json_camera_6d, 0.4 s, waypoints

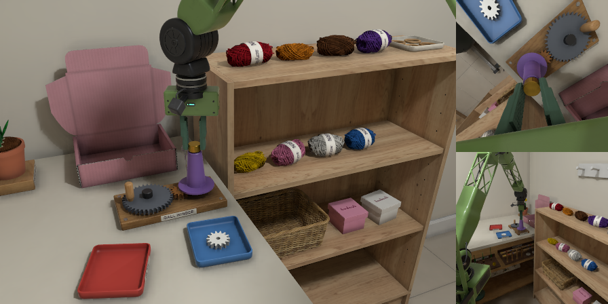R -75 -7 904, 1 90 45, -100 -2 5, 27. Base. Camera 531, -1 -89 -45
{"arm": {"position": [-0.075, -0.007, 0.904], "rotation": [-0.048, 0.446, -0.894, -0.999, -0.016, 0.045], "gripper": 0.027}, "base": [0.000, 0.000, 0.000]}

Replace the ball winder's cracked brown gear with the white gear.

{"arm": {"position": [-0.074, -0.008, 0.904], "rotation": [0.566, 0.364, -0.740, -0.824, 0.258, -0.504], "gripper": 0.000}, "base": [0.000, 0.000, 0.000]}
